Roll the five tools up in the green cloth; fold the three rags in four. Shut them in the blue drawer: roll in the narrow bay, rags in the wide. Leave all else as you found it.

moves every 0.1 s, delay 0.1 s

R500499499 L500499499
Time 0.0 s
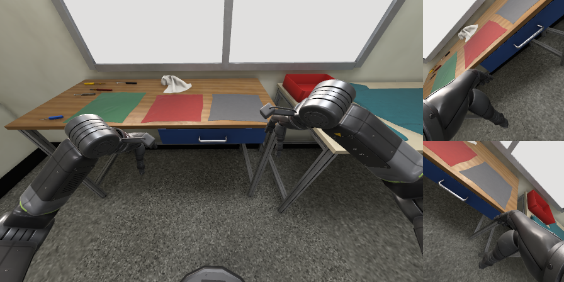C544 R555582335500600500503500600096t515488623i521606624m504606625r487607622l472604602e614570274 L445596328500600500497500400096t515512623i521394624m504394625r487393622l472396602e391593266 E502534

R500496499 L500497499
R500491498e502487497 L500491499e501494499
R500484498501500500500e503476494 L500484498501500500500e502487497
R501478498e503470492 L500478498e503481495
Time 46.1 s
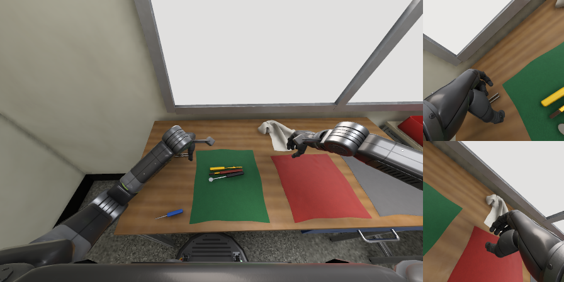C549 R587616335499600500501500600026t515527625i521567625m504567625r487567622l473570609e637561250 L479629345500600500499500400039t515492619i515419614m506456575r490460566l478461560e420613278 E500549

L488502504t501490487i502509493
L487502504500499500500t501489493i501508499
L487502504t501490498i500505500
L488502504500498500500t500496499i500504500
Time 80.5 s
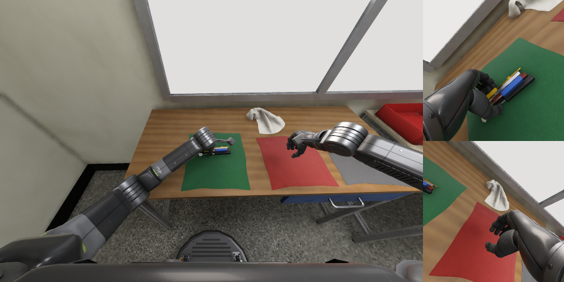C549 R586616335500600501502500600026t515527625i521567625m504567625r487567622l473570609e637561250 L502645360500600500492500400043t515483625i521424626m504425625r487424622l472422609e437609288 E500549

Li500503500
Lt500498500
Li500503499
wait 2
Lt500497499
hold
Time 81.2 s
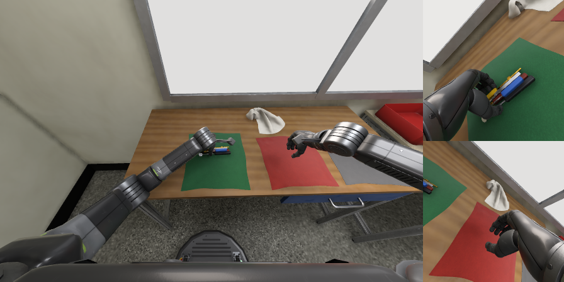C549 R586616335500600501502499600026t515527625i521567625m504567625r487567622l473570609e637561250 L502645360500600500492500400043t515483625i521424625m504425625r487424622l472422609e437609288 E500549

hold
Li500503500
hold
Lt500497500
hold
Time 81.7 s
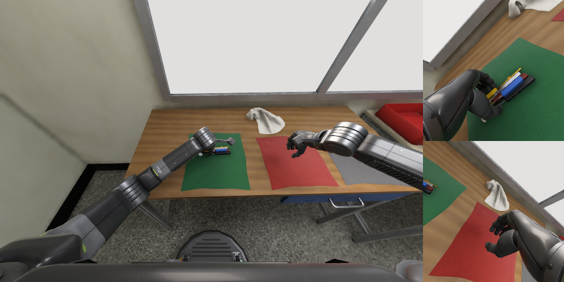C549 R586616335500600501502499600026t515527625i521567625m504567625r487567622l473570609e637561250 L502645360500600500492500400043t515482624i521424625m504425625r487424622l472422609e437609288 E500549

hold
Lt501502500i500498500m500495500r500495500l500495500
Lt501504500i500496500m500494500r500494500l500494500
Lt501505500i500496500
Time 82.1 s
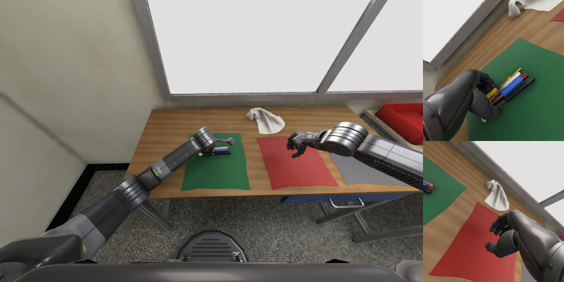C549 R586616335500600501502499600026t515527625i521567625m504567625r487567622l473570609e637561250 L502645360500600500492500400045t515483624i521423625m504423625r487421622l472419610e437609288 E500549

Lt500504500i500497500
Li500498500m500499500
hold
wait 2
R496500502t500496499i500504500m500504500r500505500l500504500 L499496500t500495500i500505500m500505500r500505500l500503500
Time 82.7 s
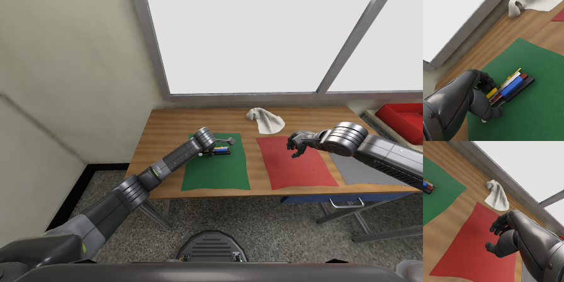C549 R586616335500600501502499600026t515527625i521567625m504567625r487567622l473570609e637561250 L502645360500600500492500400053t515487624i521419625m504419625r487418622l472416609e437609288 E500549

R492501506t500493499i500507500m500507500r500507500l500507500 L499492500l500504500
R488502511t500493500 L499488500t500495500i500505500m500505500r500505500l500504500
R485503515500499500500r500503500 L499486500t500498500i500501500m500501500r500503500l500504500
R481504519 L498482500t500496500i500502500m500501500
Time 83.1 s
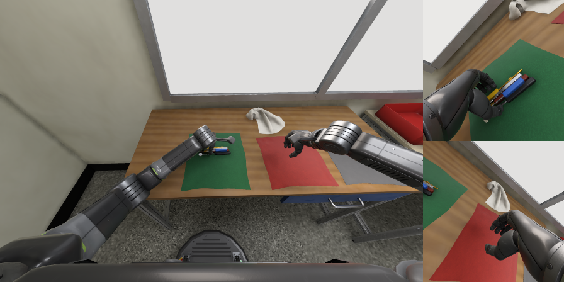C549 R584617338500600500502500600037t515521624i521573625m504573625r487574622l473576609e635563254 L502642360500600500492500400044t515483624i521424625m504424625r487423622l472420609e437609289 E500549

R478505521501499500500 L497479501t500501500i500501500
R476505523501498500500 L493481505t500497500i500503500m500502500r500501500
R476505523 L489486509t499501500i500501500m500501500
R476505523501499499500 L485492512t500496500i500502500m500501500
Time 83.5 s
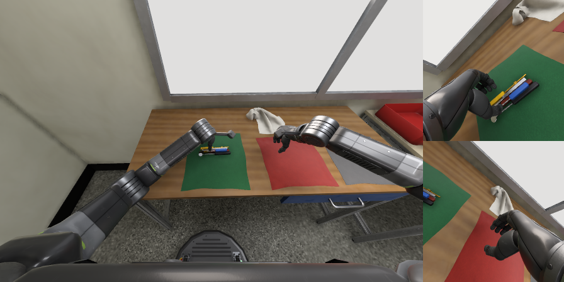C549 R575620347499600501500499600040t515519624i521574625m504574625r487575622l473577609e630570264 L501635361500600500492500400041t515481624i521426625m504425625r487425622l472423610e436606291 E500549

R476506523501499499500 L483497513501499500500t499500500i500499500
R477505522 L483499513
R477505522501498500500 L484500513t500501500
R476506522 L483500514
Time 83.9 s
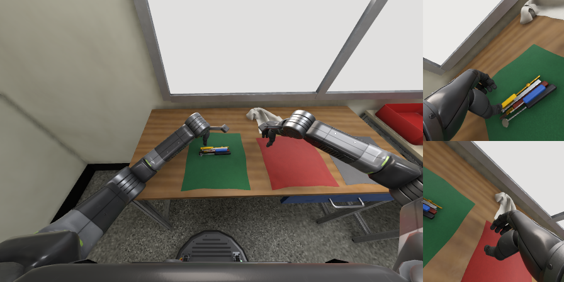C549 R566623357500600501499499600040t515519624i521574625m504574625r487575622l473577609e622576275 L494633366500600500493500400039t515480624i521426625m504426625r487425622l472423610e434604292 E500549

R476506523 L483500514
R476506522501499500500e477505522 L483500514
R476508521e477504521 L483501513
R476510519 L483501513501499499500
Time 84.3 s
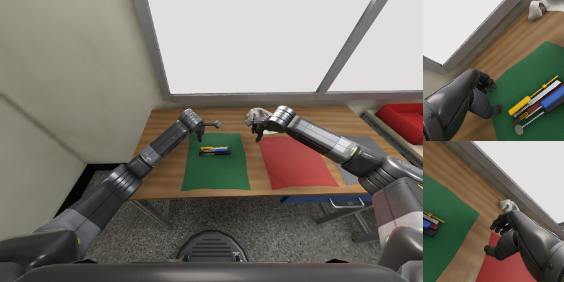C549 R556626367500600501496499600040t515519624i521574625m504574625r487575622l473577609e612580285 L488634373500600500493500400040t515480624i521426625m504426625r487425622l472423610e431603293 E500549

R475512518 L483501513
R475513517 L483502513
R475514517 L485505512501500500500
R476515516 L489511509
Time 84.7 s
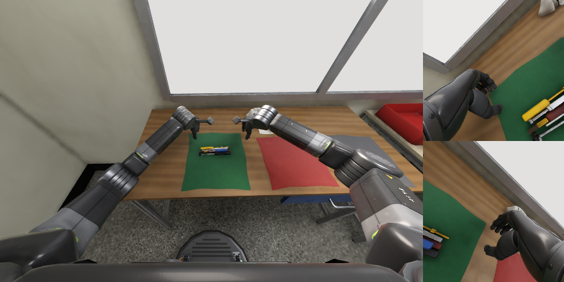C549 R546632375500600501496499600040t515519624i521574625m504574625r487575622l473577609e602583293 L481635379501600501494501400040t515480624i521426625m504426625r487425622l472423610e429601293 E500549

R479516514 L493515505e499500500
R485518510 L496516502
R493519504 L498514500
R497516501 L500511498
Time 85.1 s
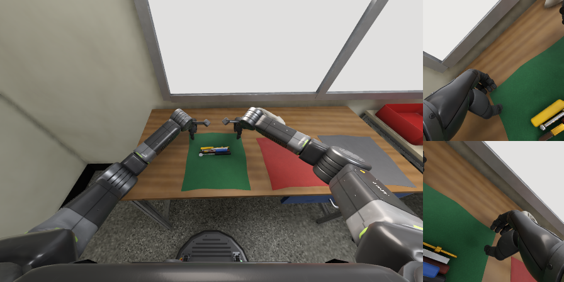C549 R537639382500600501496499600040t515519624i521574625m504574625r487575622l473577609e591586297 L478641382501600502494502400040t515480624i521426625m504426625r487425622l472423610e429601293 E500549

R499511499 L501507499
R500505499
L500500499
hold
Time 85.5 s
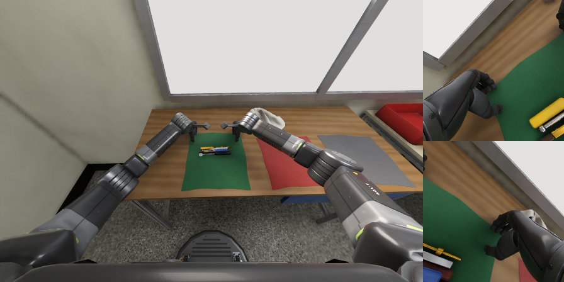C549 R536645382500600502496498600040t515519624i521574625m504574625r487575622l473577609e589588297 L477645382500600502494502400040t515480624i521426625m504426625r487425622l472423610e429602292 E500549

hold
R500499499
hold
R501499498 L500499498
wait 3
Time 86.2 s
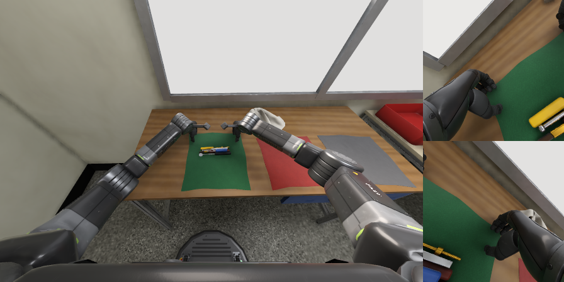C549 R537645382500600502496498600040t515519624i521574625m504574625r487575622l473577609e590588297 L478645382501600502494502400040t515480624i521426625m504426625r487425622l472423610e429602292 E500549

R500500499 L500499499
R500501499 L500500499
R500501499 L500501499
R500501499 L500502499
R500502499 L500502499
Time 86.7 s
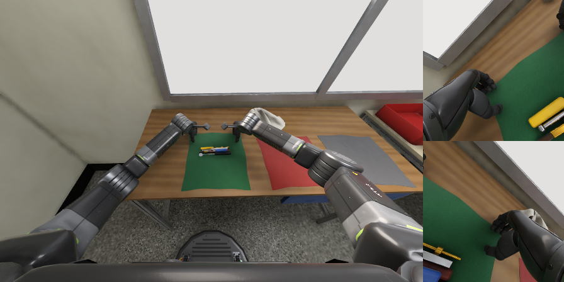C549 R537646382500600502496498600040t515519624i521574625m504574625r487575622l473577609e590589297 L478646382500600502494502400040t515480624i521426625m504426625r487425622l472423610e429602292 E500549

R500503499 L500502499
Rt500501500
L500503499t500501500
hold
hold
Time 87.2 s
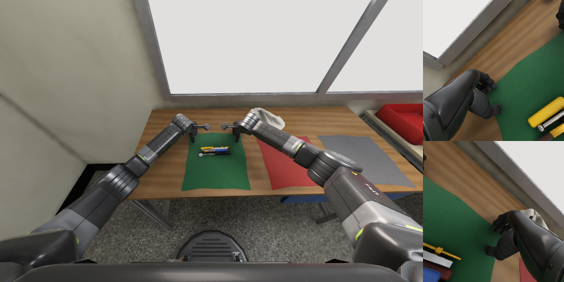C549 R537646383500600502496498600040t515519624i521574625m504574625r487575622l473577609e589589297 L478646382501600502493502400039t514480624i521426625m504426625r487425622l472423610e430603293 E500549

hold
Rt500503500i500498500m500498500r500497500l500498500 Lt501498500i500503500m500503500r500503500l500502500
R500502498t500505500i500496500m500495500r500495500l500496500 L499502498t501496500i500505500m500505500r500505500l500504500
R500502496r500495500 L499502496i500505500m500505500r500505500
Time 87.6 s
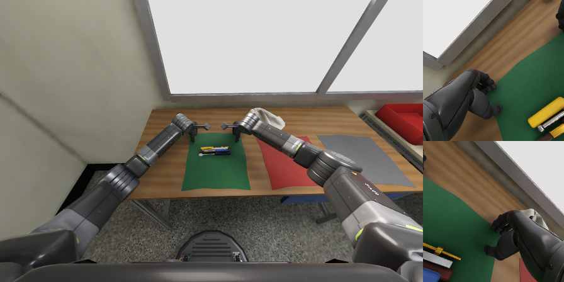C549 R537646383500600502496498600039t515519624i521573625m504573625r487573622l473576609e589589297 L478646382501600502493502400038t514480624i521427625m504427625r487427622l472424610e430602293 E500549

R500502496t500505500i500496500m500495500r500495500l500496500 L499502496t501496500i500505500m500505500r500505500l500504500
R500502496t500505500i500496500m500495500r500495500l500496500 L500502496t500496500i500505500m500505500r500505500l500505500
R501502495t501505500m500495500r500495500l500496500 L500502495i500505500m500505500r500506500
R501502495t501505500i500497500m500495500r500495500l500495500 L499503495t501497500i500505500m500505500r500506500l500505500
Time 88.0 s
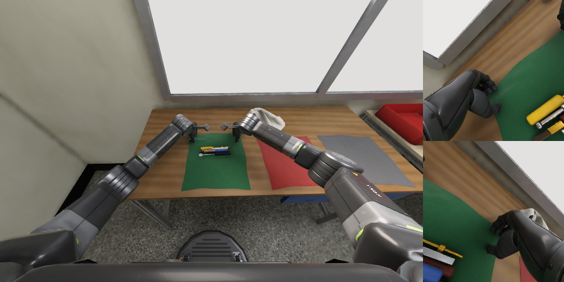C549 R537646381499600502496498600028t514524624i521568625m504566625r487566622l472570609e590589297 L478646381501600502493502400027t514476624i521433626m504434625r487433622l472430610e429603292 E500549

R501502495t501505500i500497500m500495500r500495500l500495500 L499503495t501497501i500506500m500505500r500506500l501506500
R500502495t500504500i500497500m500495500r500495500l500495500 L499502495t501497501i500506500m500505500r500506500l501506500
R500502495t500504500i500496500m500495500r500495500l500494500 L499503494t501497501i500506500m500505500r500506500l500506500
R500502495t500504500m500495500r500495500l500494500 L499503495t501496500i500506500m500505500r500506500l500506500
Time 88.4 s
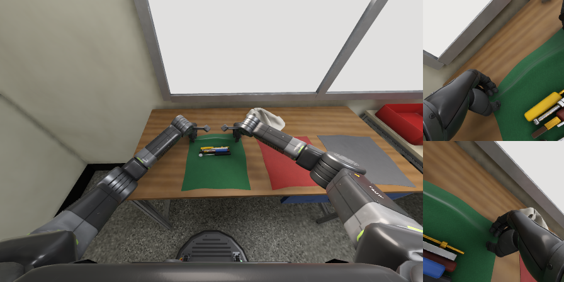C549 R537646380500600502496498600018t515529624i521564625m504560625r487560622l472564609e591589296 L478646380501600502493502400016t514471624i521439626m504440625r487441622l473437610e428604291 E500549

R500502495t500504500i500496500m500495500r500495500l500494500 L499503495t501496500i500507500m500505500r500506500l500506500
R500503496t500504500i500496500m500495500r500495500l500494500 L499503495t501495500i500507499m500505500r500506500l500506500
R500503496t500504500i500496500m500495500r500495500l500494500 L499503495t501495500i500508499m500505500r500506500l500506500
Rt501504500i500496500m500495500r500494500l500494500 Lt500495500i500507499m500505500r500506499l500506500
